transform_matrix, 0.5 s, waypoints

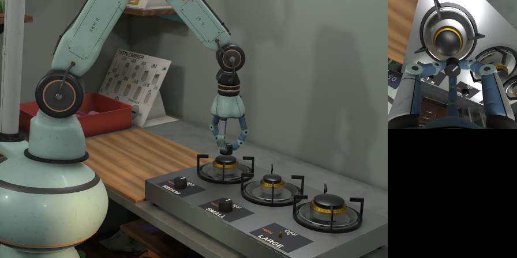R 362 -206 174, -1 2 -100, 4 -100 -2, 27, tips 0 -21 144, 19 11 145, -18 11 145. Base. Camera -638 -1339 673, 59 75 -29, 79 -61 1
matrix: 0.999 0.036 -0.007 0.362 0.036 -0.999 0.021 -0.206 -0.006 -0.021 -1.000 0.174; gripper: 0.027; thumb: 0.000 -0.021 0.144; index: 0.019 0.011 0.145; middle: -0.018 0.011 0.145
base: 0.000 0.000 0.000

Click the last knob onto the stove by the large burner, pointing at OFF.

matrix: 0.995 0.096 -0.001 0.312 0.096 -0.995 0.014 -0.398 0.000 -0.014 -1.000 0.175; gripper: 0.033; thumb: 0.000 0.015 0.118; index: -0.025 -0.014 0.098; middle: 0.025 -0.016 0.098
